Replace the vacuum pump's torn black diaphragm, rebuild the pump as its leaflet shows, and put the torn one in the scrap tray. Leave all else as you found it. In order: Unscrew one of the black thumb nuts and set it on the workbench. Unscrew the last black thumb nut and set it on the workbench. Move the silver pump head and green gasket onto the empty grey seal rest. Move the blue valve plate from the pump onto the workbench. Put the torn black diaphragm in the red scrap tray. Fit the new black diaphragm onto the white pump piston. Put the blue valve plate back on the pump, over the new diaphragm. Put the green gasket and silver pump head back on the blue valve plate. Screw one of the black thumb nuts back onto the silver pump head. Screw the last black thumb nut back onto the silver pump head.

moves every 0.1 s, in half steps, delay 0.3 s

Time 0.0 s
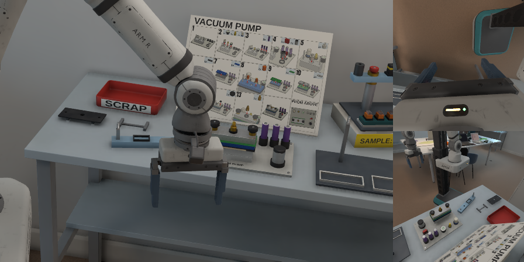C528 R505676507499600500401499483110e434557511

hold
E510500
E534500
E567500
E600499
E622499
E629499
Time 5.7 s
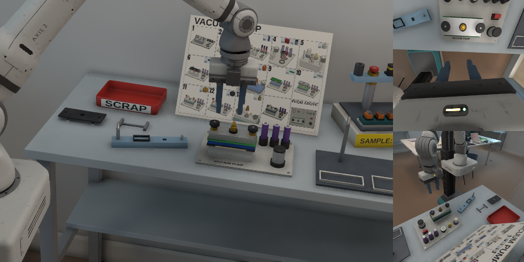C528 R531675611500600500598500479040e458575570

R508522529502530499500
R504530516
R503524507
hold
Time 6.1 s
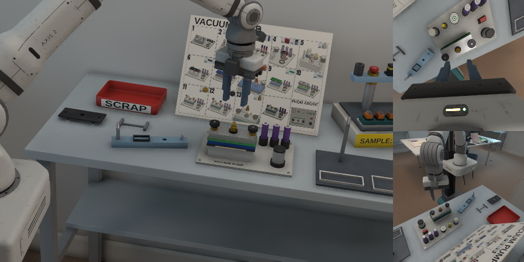C528 R535677623500600500582500442040e462582577

hold
hold
hold
hold
hold
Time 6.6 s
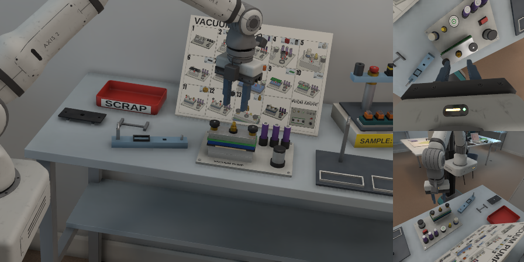C528 R535680624500600500582500442040e463584578

R514510496
R530520494
R546532492
R552536494
R545542494
R534544494
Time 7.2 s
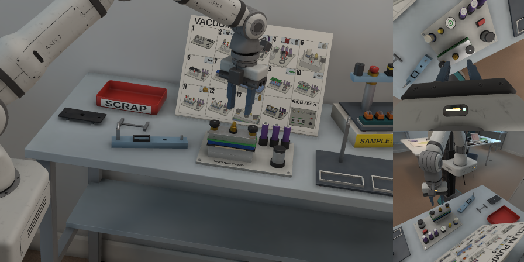C528 R541684623500600500582500442040e467589579

R518542497
R506534500
R500520500
R498506501
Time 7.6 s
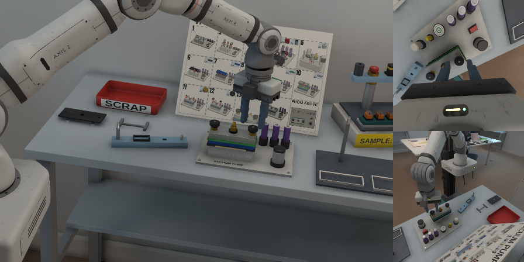C528 R548693622500600500582500442040e473597580

hold
R500500500500502500478
hold
R500500500500500500500
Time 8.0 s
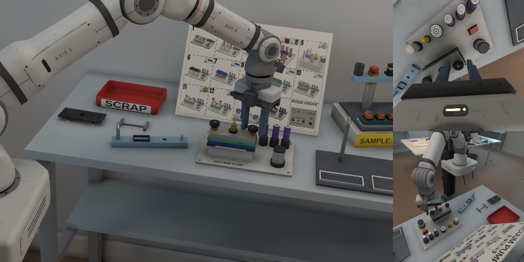C528 R548696622500600500582500442040e474598580

hold
hold
hold
hold
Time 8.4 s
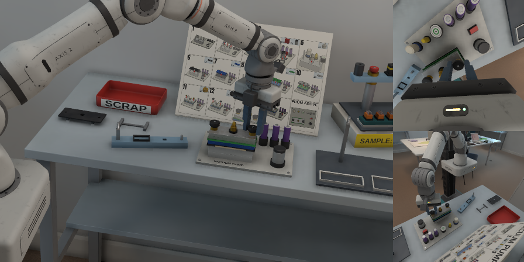C528 R548696622500600500581500442025e474599580

hold
R500498500500450500490
R500498500500402500500
R500498500500380500500
R500498500497378499500
R500498500497378499500
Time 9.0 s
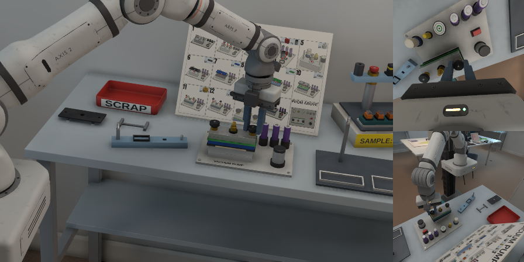C528 R548696622500600500596500472024e474599580

R500498500499378498500
R500498500499378498500
R500498500499378498500
R500498500499376498500
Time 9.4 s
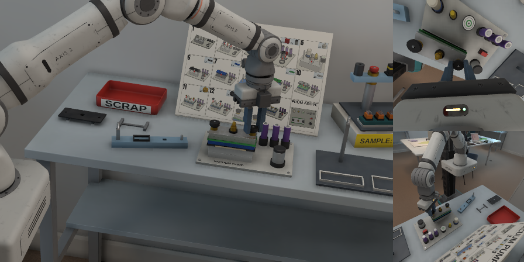C528 R548696622500600500583500557024e474599580

R500498500499376498500
R499498498499378498500
R499498498499378498500
R499498498499378498500
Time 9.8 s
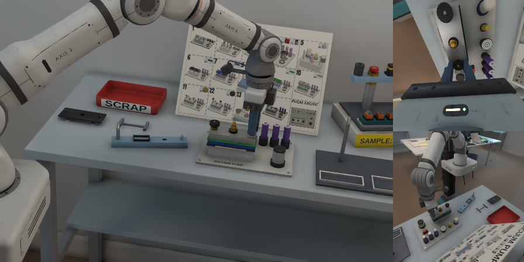C528 R548696622499600500508500600024e474599580

R499498498499378498500
R499498498497378499500
R499498498497378499500
R499498498497378499500
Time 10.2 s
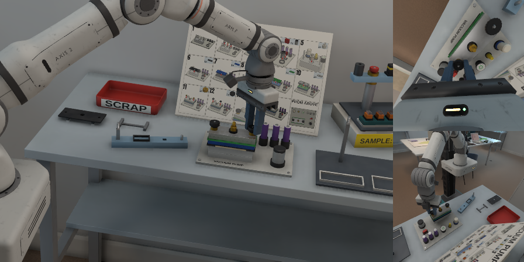C528 R548696622500600501428499569024e474599580

R499498498498378496500
R499498498498378496500
R499498498498378496500
R501498497498378496500
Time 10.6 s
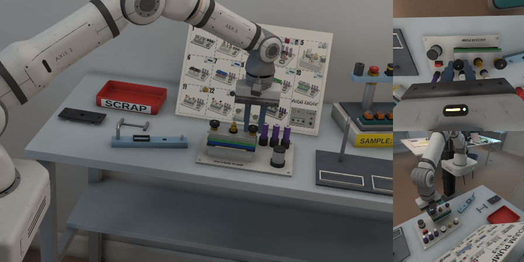C528 R548696622499600501401499488024e474599580

R501498497498376496500
R501498497498376496500
R501498497499386498500
R502498499499428498500
